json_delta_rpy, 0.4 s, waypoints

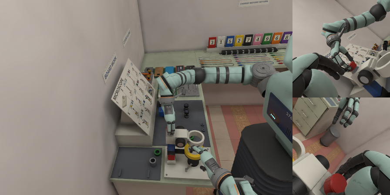R 559 -37 1069, 2 -2 -100, 10 99 -2, 30, tips 12 17 104, 18 60 105, 3 60 105. L 486 127 1071, 27 -58 -77, -31 70 -64, 54, tips 12 -6 105, 17 -73 105, 3 -73 105. Base. Camera 623 505 1681, 3 -79 -62, -99 5 -12

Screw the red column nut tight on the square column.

{"right": {"position": {"x": -0.1, "y": 0.9, "z": 0.4}, "rotation": {"roll": 1.4, "pitch": -0.3, "yaw": -46.7}, "grip": 0.19, "thumb": {"thumb_x": 1.7, "thumb_y": 5.2, "thumb_z": -0.7}, "index": {"index_x": -0.4, "index_y": -4.0, "index_z": -0.8}, "middle": {"middle_x": 0.2, "middle_y": -1.6, "middle_z": 0.5}}, "left": {"position": {"x": 0.2, "y": 0.7, "z": -0.3}, "rotation": {"roll": 0.1, "pitch": 0.0, "yaw": 0.0}, "thumb": {"thumb_x": 0.2, "thumb_y": 0.3, "thumb_z": 0.0}, "index": {"index_x": 0.0, "index_y": -0.2, "index_z": 0.0}, "middle": {"middle_x": 0.0, "middle_y": 0.2, "middle_z": 0.0}}, "base": {"forward": -0.2, "left": -0.1, "turn_left": 0.0}}
